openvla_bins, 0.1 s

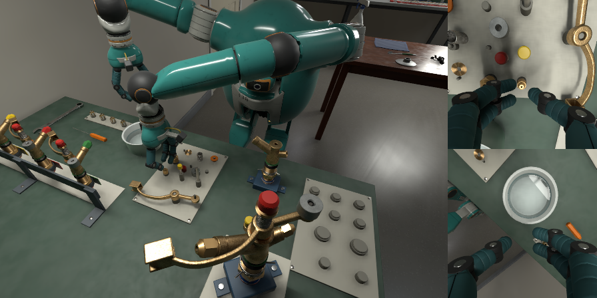R -274 -174 706, -2 72 69, -89 31 -34, 27, tips 0 -23 145, 12 21 146, -12 21 146. L -173 39 651, -1 73 69, -38 63 -68, 15, tips 0 16 144, 12 -16 145, -12 -15 146. Base. Camera 537, 2 -73 -69

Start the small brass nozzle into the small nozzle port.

128 128 128 128 128 128 54 128 128 128 128 128 128 128 128 128 128 128 128 128 128 128 38 128 131 129 128 126 129 128 125 129 128 128 128
